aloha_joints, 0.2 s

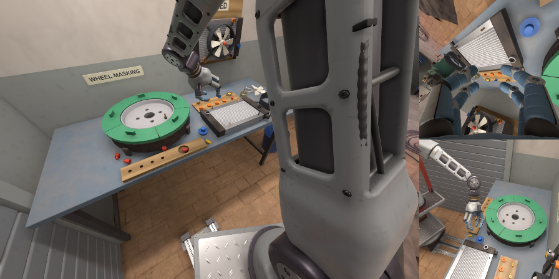R joints -23 26 99 -46 53 -35, 899 107 235, 39 -45 -80, 15 89 -43, 40, tips 18 -28 147, 18 28 146, -18 28 146, -18 -28 147. Torso joints 379. Base. Camera 303 181 551, 69 -8 -72, -11 -99 0
[-0.410, 0.461, 1.726, -0.798, 0.921, -0.613, 0.31, 0.018, -0.028, 0.147, 0.018, 0.028, 0.146, -0.018, 0.028, 0.146, -0.018, -0.028, 0.147, 0.379, 0.000, 0.000, 0.000]

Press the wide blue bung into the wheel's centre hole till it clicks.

[-0.451, 0.431, 1.806, -0.868, 0.920, -0.805, 0.32, 0.018, -0.028, 0.147, 0.018, 0.029, 0.147, -0.018, 0.028, 0.146, -0.018, -0.028, 0.147, 0.379, 0.000, 0.000, 0.000]
